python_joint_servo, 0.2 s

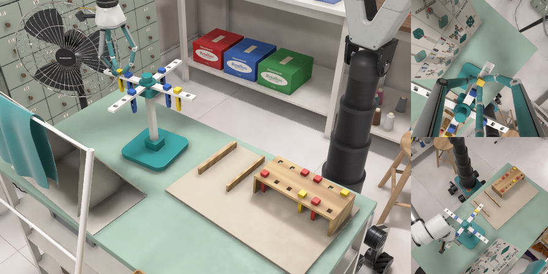R joints 100 50 -103 51 -82 89 -15, 650 -447 266, 0 0 -100, -96 -27 0, 16, tips 0 -12 199, 14 8 199, -13 7 199. Torso joints 513. Base. Camera 1234 598 907, -52 -60 -61, -74 67 -2
arm.servo_j([1.738, 0.869, -1.798, 0.885, -1.432, 1.557, -0.266])
arm.gripper.move(0.016)
arm.move_thumb(0.000, -0.012, 0.199)
arm.move_index(0.014, 0.008, 0.199)
arm.move_middle(-0.013, 0.007, 0.199)
torso.move(0.513)
base.move(0.000, 0.000, 0.000)

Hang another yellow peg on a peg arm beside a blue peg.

arm.servo_j([1.749, 0.868, -1.816, 0.885, -1.421, 1.555, -0.268])
arm.gripper.move(0.018)
arm.move_thumb(0.000, -0.013, 0.199)
arm.move_index(0.015, 0.009, 0.199)
arm.move_middle(-0.014, 0.008, 0.199)
